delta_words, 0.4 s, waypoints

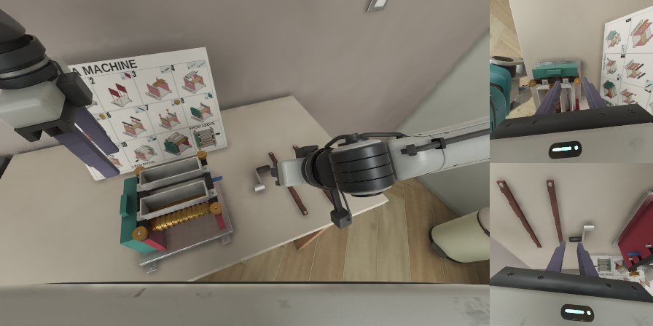R 100 395 268, -18 82 53, -98 -8 -21, 30. L -271 276 216, 0 100 -1, -42 0 91, 53. Base. Head 0 53. Camera 493, 0 80 60, 100 0 0

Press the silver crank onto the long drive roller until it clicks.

R left 52 down 27 away 26 tipaway 11 ccw 7 tipright 1 L right 0 tipaway 0 B500500500 E500500
